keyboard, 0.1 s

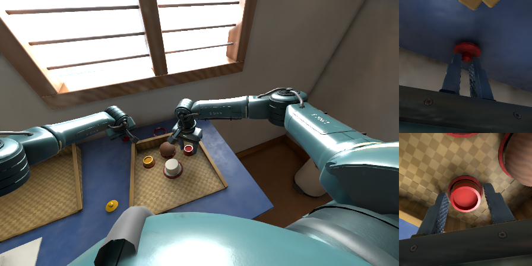R -48 512 408, 0 100 -1, -93 0 37, 51. L -358 507 485, -31 86 40, -77 2 -63, 12. Base. Camera 537, 0 71 70, 100 0 0

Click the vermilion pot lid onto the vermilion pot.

R> r3 L> d1 r4 x12
